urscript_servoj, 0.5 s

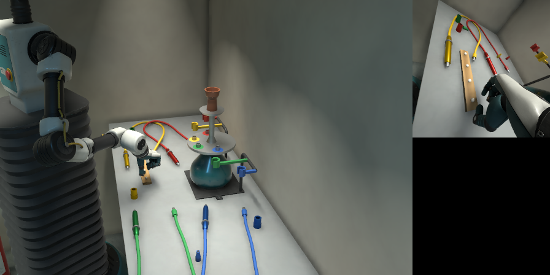R joints -38 35 121 33 -43 -8, 258 -303 49, 0 1 -100, 92 40 0, 12, tips 17 27 106, 17 66 108, 6 43 74, -10 40 66, -22 39 60. Torso joints 432. Base. Camera -595 -1488 922, 64 63 -44, 71 -71 1
servoj([-0.6558, 0.6191, 2.1186, 0.5756, -0.7429, -0.1425])
rq_move(222)
set_thumb([0.017, 0.027, 0.106])
set_index([0.017, 0.066, 0.108])
set_middle([0.006, 0.043, 0.074])
set_ring([-0.010, 0.040, 0.066])
set_little([-0.022, 0.039, 0.060])
set_torso([0.432])
set_base([0.000, 0.000, 0.0000])

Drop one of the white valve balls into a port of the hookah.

servoj([-0.6561, 0.6169, 2.1202, 0.5734, -0.7444, -0.1423])
set_little([-0.021, 0.039, 0.060])
set_base([0.000, 0.000, -0.0010])
